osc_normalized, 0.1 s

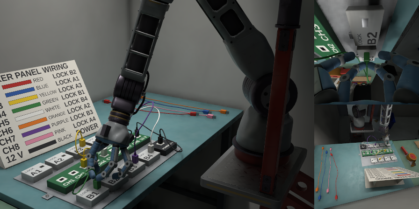R 627 335 46, 1 52 -85, -100 1 -1, 46, tips 18 -31 130, 18 32 130, -18 9 146, -18 -9 146. Base. Camera 50 986 533, 50 -81 -31, -85 -53 1

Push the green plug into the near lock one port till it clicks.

[0.000, 0.000, 0.000, 0.000, 0.000, 0.000, 0.27, 0.000, 0.000, 0.000, 0.000, 0.000, 0.000, 0.000, -0.017, -0.002, 0.000, 0.013, -0.002, 0.000, 0.000, 0.000]
